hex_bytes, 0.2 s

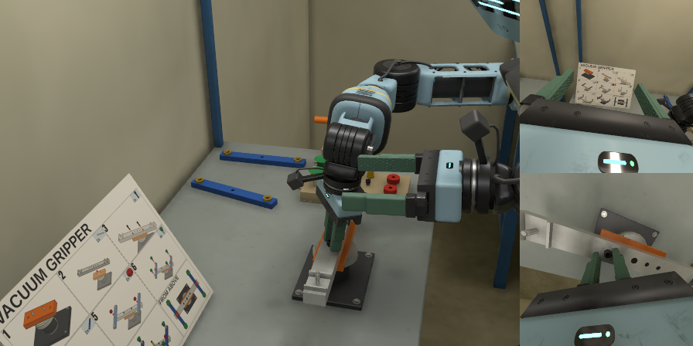R 106 689 973, -11 99 4, -27 -7 96, 22. L 107 388 672, -96 8 29, 29 9 95, 110. Base. Camera 825, -2 48 88, 100 5 0

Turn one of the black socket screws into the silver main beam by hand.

7FD7FE8018107FD2E2CBA800800800800800800000800800800
